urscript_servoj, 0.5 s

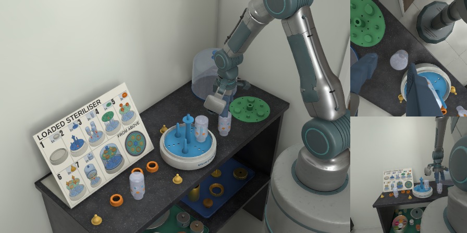R joints 16 29 123 0 28 -36, 459 -124 949, 1 0 -100, -34 94 0, 70. Torso joints 246. Base. Camera -221 1066 2101, 46 -60 -65, -80 -60 -1
servoj([0.2812, 0.4995, 2.1477, -0.0005, 0.4844, -0.6262])
rq_move(58)
set_torso([0.246])
set_base([0.000, 0.000, 0.0000])

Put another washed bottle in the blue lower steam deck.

servoj([0.2781, 0.5929, 2.1453, -0.0177, 0.3990, -0.6075])
